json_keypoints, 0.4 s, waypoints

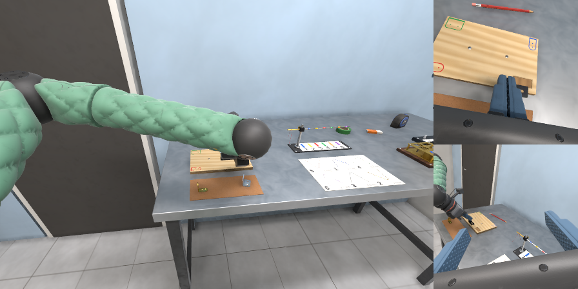R 486 -540 310, 67 74 -7, 70 -60 39, 110. L 632 -130 74, 73 0 -68, 0 -100 0, 1. Camera 146 -20 402, 86 -9 -50, -11 -99 -1
{"right": {"points": [405.0, -628.1, 317.9, 440.7, -500.8, 284.1, 531.2, -579.0, 335.0]}, "left": {"points": [544.9, -129.6, 156.1, 632.4, -140.6, 74.1, 632.4, -119.6, 74.0]}}

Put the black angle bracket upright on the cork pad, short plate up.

{"right": {"points": [404.9, -627.9, 318.1, 440.6, -500.6, 284.2, 531.1, -578.8, 335.2]}, "left": {"points": [486.3, -85.1, 143.7, 573.9, -95.6, 61.7, 573.9, -75.4, 61.6]}}
